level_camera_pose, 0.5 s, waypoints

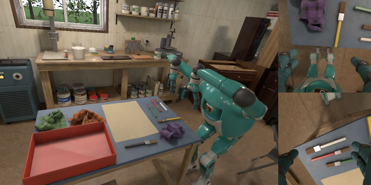R 317 527 1140, 0 100 0, 5 0 -100, 112, tips 0 -65 146, 12 64 147, -12 64 147. L 395 498 896, 0 100 0, -41 0 91, 111, tips 0 64 146, 12 -63 147, -12 -63 147. Base. Camera 689, 5 46 89, 99 -11 0
R579632535500600500505500400112t500500500i500500500m500500500 L599625474500600500459500591111t500500500i500500500m500500500 B500500500

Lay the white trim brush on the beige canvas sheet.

R577636535500600500479500402096t500511500i500492500m500492500 L594631475500600500460500591097t500493500i500508500m500508500
